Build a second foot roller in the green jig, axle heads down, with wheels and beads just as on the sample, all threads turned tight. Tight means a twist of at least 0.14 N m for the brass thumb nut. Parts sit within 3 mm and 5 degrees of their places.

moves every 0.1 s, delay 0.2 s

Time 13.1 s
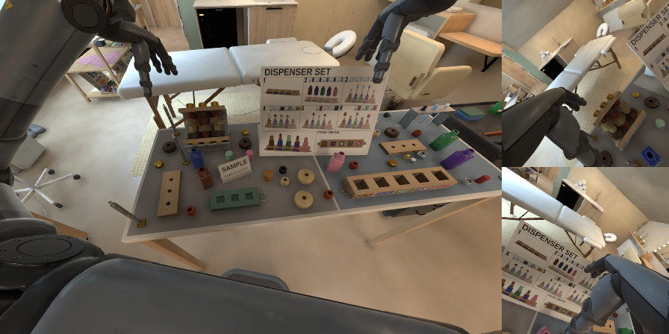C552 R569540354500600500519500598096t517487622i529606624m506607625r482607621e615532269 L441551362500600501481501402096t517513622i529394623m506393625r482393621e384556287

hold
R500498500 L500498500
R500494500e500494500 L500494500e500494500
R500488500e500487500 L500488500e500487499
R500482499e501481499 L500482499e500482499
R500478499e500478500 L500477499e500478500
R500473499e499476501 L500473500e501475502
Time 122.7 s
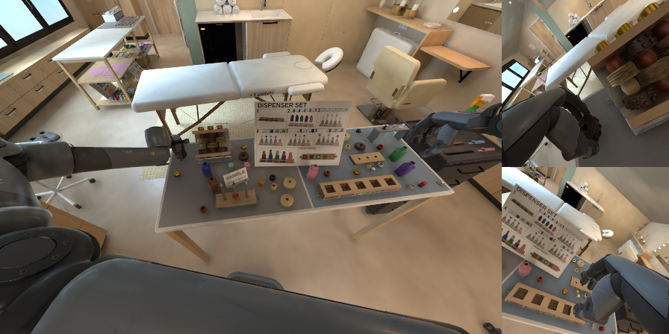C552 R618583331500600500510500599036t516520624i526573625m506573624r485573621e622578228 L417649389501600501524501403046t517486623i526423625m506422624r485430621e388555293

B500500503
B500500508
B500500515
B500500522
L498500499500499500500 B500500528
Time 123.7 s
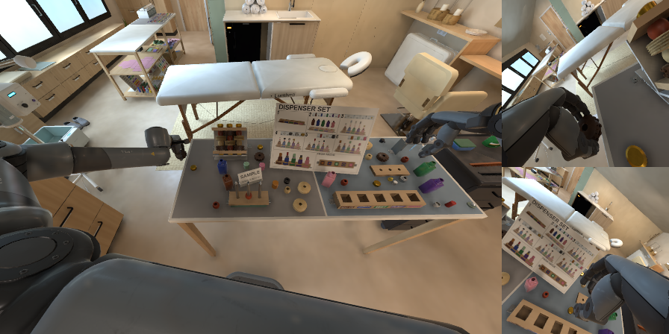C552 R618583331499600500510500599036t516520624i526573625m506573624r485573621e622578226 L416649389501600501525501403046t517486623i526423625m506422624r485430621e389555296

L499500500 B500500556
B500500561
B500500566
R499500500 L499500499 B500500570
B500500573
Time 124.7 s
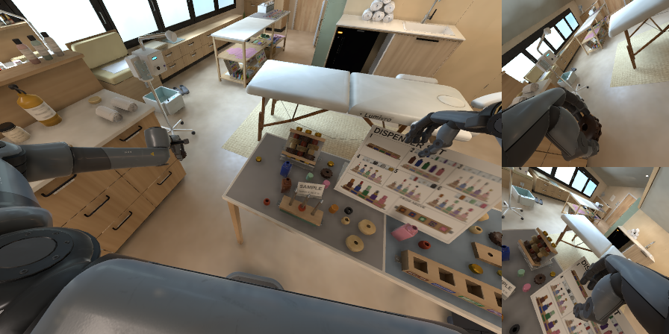C552 R617583332499600500510500599036t516520624i526573625m506573624r485573621e622578228 L416649389501600501525501403046t517486623i526423625m506422624r485430621e387555293

B500500586
B500500586
B500500585
B500500585
B500500584
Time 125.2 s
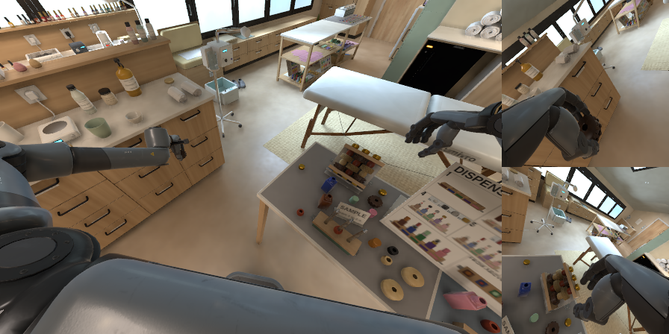C552 R618583332500600500510500599036t516520624i526573625m506573624r485573621e622578228 L416649389501600501525501403046t517486623i526423625m506422624r485430621e388555293

L500499499 B500500583
B500500582
B500500580
B500500578
B500500574
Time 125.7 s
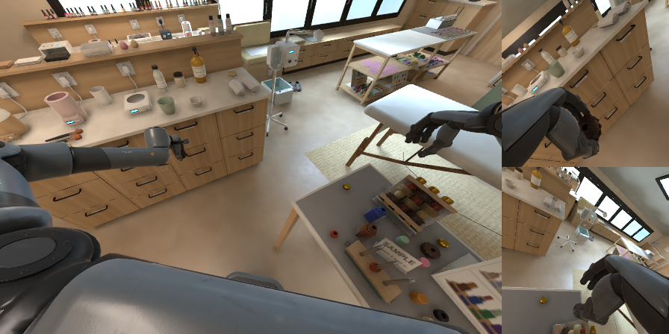C552 R618583332500600500510500599036t516520624i526573625m506573624r485573621e623578225 L416649388501600501525501403046t517486623i526423625m506422624r485430621e390555296

B500500571
B500500568
B500500564
B500500559
L501499500 B500500554
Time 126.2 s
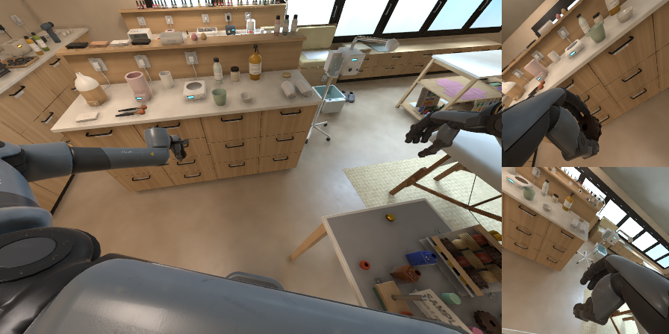C552 R618583332500600500510500599036t516520624i526573625m506573624r485573621e622578229 L416649388501600501525501403046t517486623i526423625m506422624r485430621e387555293

R501500499 B500500550
B500500545
L501500500 B500500539
B500500534
B500500529
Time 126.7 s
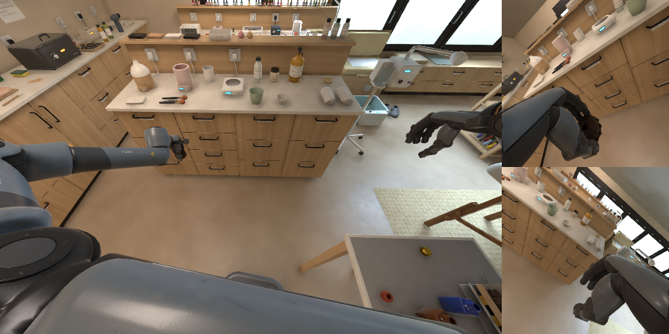C552 R618583331500600500510500599036t516520624i526573625m506573624r485573621e622578228 L416649389501600501525501403046t517486623i526423625m506422624r485430621e388555293

R501500499 B500500523
B500500517
R501500499 L502499501 B500500511
hold
B496500501
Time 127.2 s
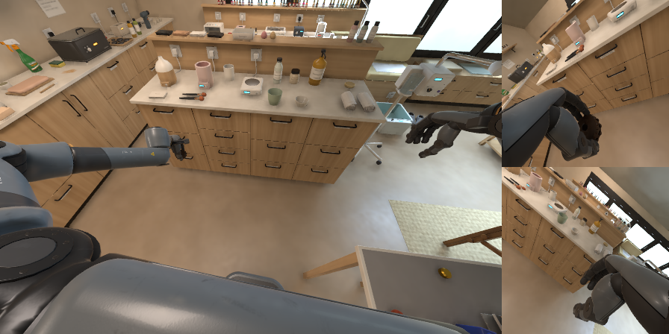C552 R618583331500600500510500599036t516520624i526573625m506573624r485573621e622578228 L417649389501600501525501403046t517486623i526423625m506422624r485430621e388555294

L500500500 B487500500
Le501497502 B475500500
B464500500
B454500500
B446500500
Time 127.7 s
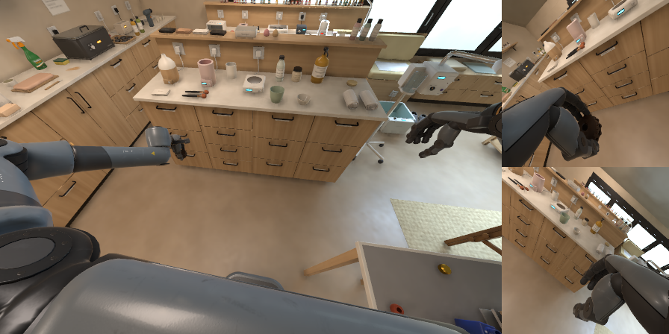C552 R618583331499600500510500599036t516520624i526573625m506573624r485573621e623578230 L417649389501600501525500403046t517486623i526423625m506422624r485430621e388554296

B441500500
B437500501
B436500501
B436500501
B440500501
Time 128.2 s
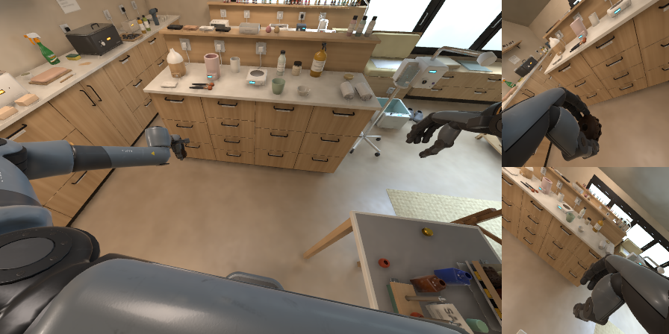C552 R618583331500600500510500599036t516520624i526573625m506573624r485573621e623578232 L417649389501600501525501403046t517486623i526423625m506422624r485430621e389555297

B446500501
B454500501
B463500500
B474500500
B485500500
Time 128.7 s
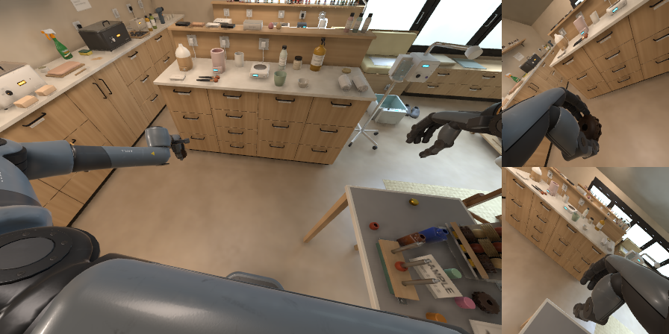C552 R618583331500600501510499599036t516520624i526573625m506573624r485573621e622578229 L417648389501600501525501403046t517486623i526423625m506422624r485430621e388555295

B496500498
Li500507499m500507498 B500500490
B501500479
R502500499500501500500 L502500500 B500500466
L502498498500501500500 B500500455
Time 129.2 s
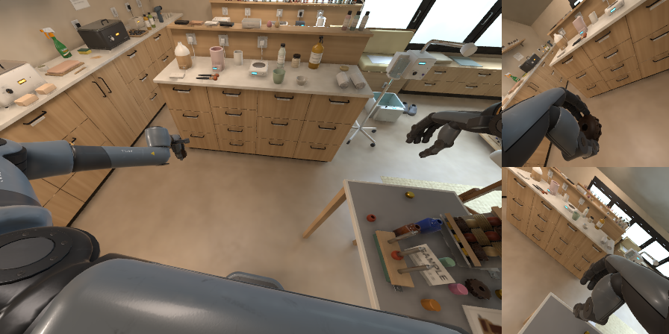C552 R618583331500600500510500599036t516520624i526573625m506573624r485573621e623578227 L417649389501600501525501403046t517486623i526424624m506423624r485430621e388554293

L502497498 B500500446
L502499500 B500500439
R501501501 B500500433
B500500428
B500500424
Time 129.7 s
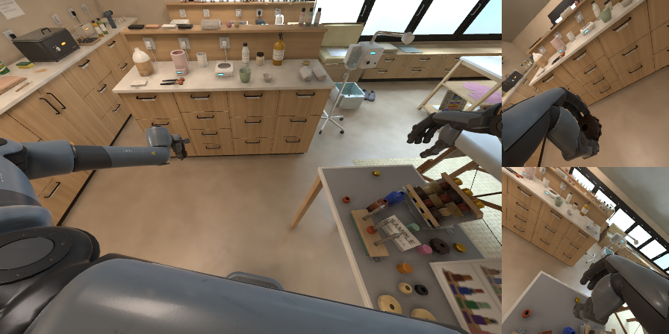C552 R618583331500600500511500599036t516520624i526573625m506573624r485573621e622578228 L417649389501600501524501403046t517486623i526424624m506423624r485430621e388555294

L501498499 B500500422
R501499498 B500500422
B500500424
B500500428
B500500434
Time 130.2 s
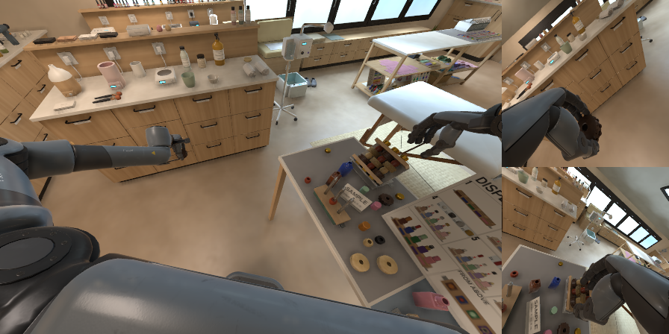C552 R618583331500600500511500599036t516520624i526573625m506573624r485573621e622578228 L417648389501600501524501403046t517486623i526424624m506423624r485430621e388555294

B500500441
R499500500 L499500499 B500500450
B500500459
B500500469
R498499501 L498500500 B500500480
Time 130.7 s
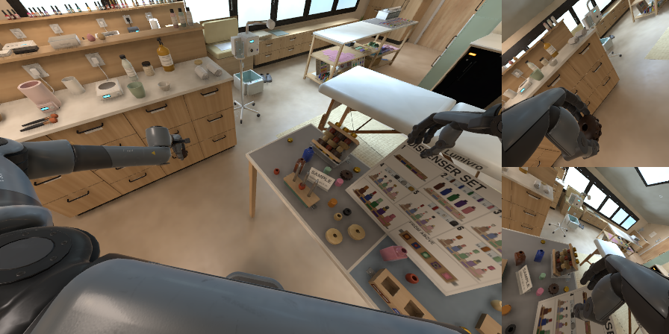C552 R618583331499600500511500599036t516520624i526573625m506573624r485573621e622578229 L417648389501600501524501403046t517486623i526424624m506423624r485430621e387555293

hold
L497500499
R498500500
R499500500
hold
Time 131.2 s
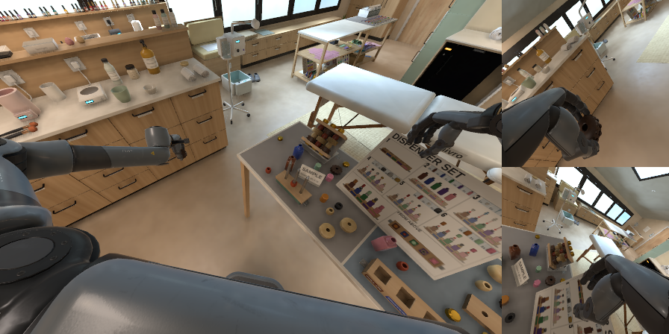C552 R618583331500600500511500599036t516520624i526573625m506573624r485573621e622578228 L417649389501600501524501403046t517486623i526424624m506423624r485430621e388554294

hold
hold
hold
L506498498500501500500
L515495495500503500500
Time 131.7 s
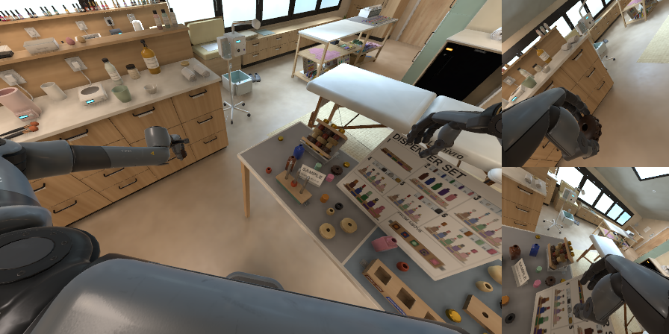C552 R618583331500600500511500599036t516520624i526573625m506573624r485573621e622578228 L417648389501600501524501403046t517486623i526424624m506423624r485430621e388554294

L528491491500506500500
L539487487500508500500
L546485485500510500500
L548485484500510500500
L549485484500510500500e504495506
